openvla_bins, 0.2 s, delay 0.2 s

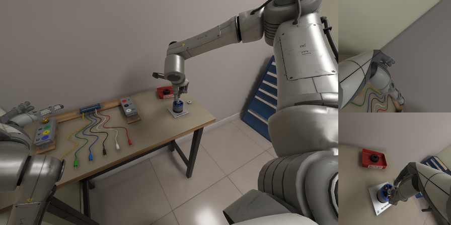R 48 -78 719, 0 75 66, 41 -60 69, 5, tips 17 36 122, 18 66 123, 7 49 68, -11 46 61. L -408 -20 433, 15 -59 80, 98 -2 -20, 104, tips 9 10 133, 25 -112 135, 7 -113 135, -11 -113 131. Base. Head -27 41. Camera 510, 0 -75 -66

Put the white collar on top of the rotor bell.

128 128 128 128 128 128 0 128 128 128 128 128 128 128 128 128 128 128 128 128 128 128 128 128 128 255 128 128 128 128 128 128 128 128 128 128 128 128 128 128 128 128 128
